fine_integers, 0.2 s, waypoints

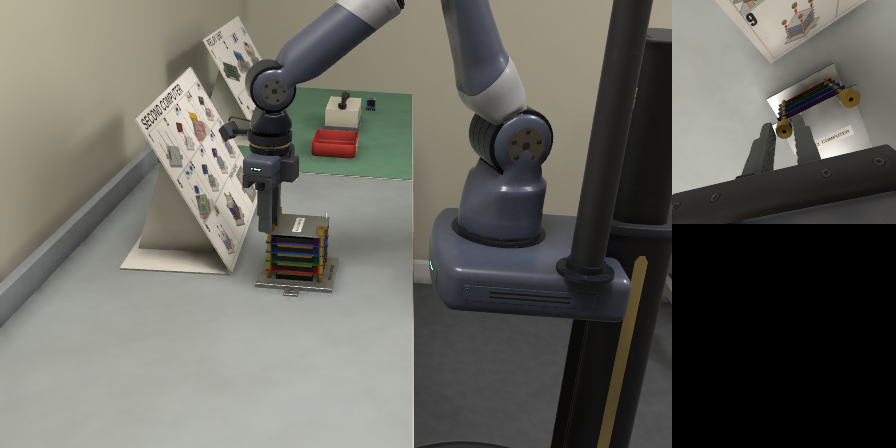R 449 132 110, 0 0 -100, -21 -98 0, 23. Base. Camera 263 1322 605, 6 -92 -38, -100 -8 4
44915,13162,10955,-31241,3294,13,2277,0,0,0

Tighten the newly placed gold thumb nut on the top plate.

44918,13150,10901,-30943,5467,20,848,-2,15,0
